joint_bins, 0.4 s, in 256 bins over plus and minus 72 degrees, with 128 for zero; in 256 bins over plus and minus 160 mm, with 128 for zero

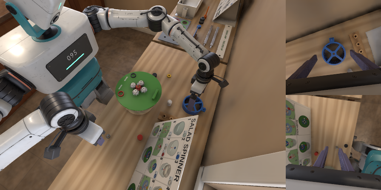R joints 111 50 -90 119 -70 98 -22, 370 -197 208, 0 0 -100, -100 -2 0, 40. L joints 97 24 -108 51 102 -75 18, 653 233 83, 14 -2 -99, -13 -99 0, 128. Torso joints 358. Base. Camera 594 -219 745, -26 44 -86, 87 49 -1

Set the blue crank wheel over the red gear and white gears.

127 130 128 129 127 128 127 79 128 128 128 128 128 128 128 255 128 128 128 128
